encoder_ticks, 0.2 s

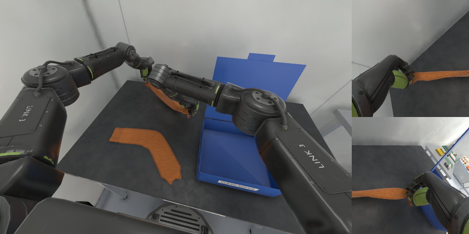R joints 87 -13 -90 58 58 -116 130, 522 48 915, 1 -4 -100, 42 -91 4, 0, tips 18 46 121, 22 59 126, 4 53 124, -12 51 122, -27 53 109. L joints 91 35 -99 50 90 -48 8, 704 301 916, 1 2 -100, -99 17 0, 0, tips 16 -47 121, 20 -59 126, 4 -56 124, -12 -52 122, -28 -54 109. Torso joints 377. Base. Head 11 49. Camera 101 18 1343, 64 13 -75, 20 -98 0
3032,1901,1019,2708,2706,731,3526,0,18,46,121,22,59,126,4,53,124,-12,51,122,-27,53,109,3087,2443,927,2618,3073,1504,2134,0,16,-47,121,20,-59,126,4,-56,124,-12,-52,122,-28,-54,109,377,0,0,2048,2179,2603

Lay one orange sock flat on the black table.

3051,1911,995,2742,2747,735,3551,0,18,63,113,20,41,119,5,49,122,-12,52,122,-27,52,109,3100,2478,914,2684,3050,1506,2188,0,18,-65,112,20,-43,120,5,-50,122,-12,-52,122,-28,-54,109,375,0,0,2048,2178,2603
